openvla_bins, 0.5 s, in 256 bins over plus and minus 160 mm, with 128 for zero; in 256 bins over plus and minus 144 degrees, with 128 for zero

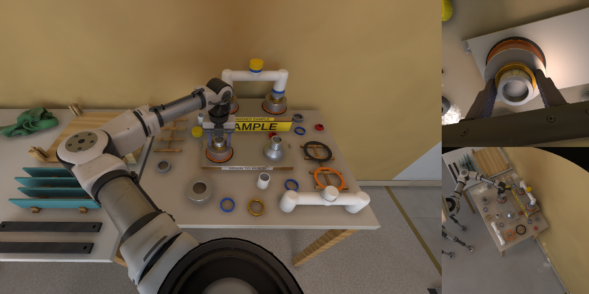R -6 -18 731, 0 66 75, 100 1 -1, 58. Base. Camera 1420, 0 -66 -75

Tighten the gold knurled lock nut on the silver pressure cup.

128 128 128 128 129 129 167 128 128 128
